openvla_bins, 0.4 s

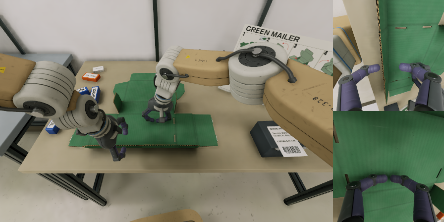R -50 45 661, -24 60 77, -97 -13 -20, 4, tips 0 -10 129, 0 11 131. L -138 106 528, 20 44 88, -3 -89 45, 39, tips 0 30 130, 0 -25 130. Base. Head -10 49. Camera 1333, 0 -65 -76

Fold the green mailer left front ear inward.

128 128 128 128 128 128 30 128 128 128 128 128 128 83 148 95 128 122 130 87 128 128 128 128 127 127 128 128 128 128 128
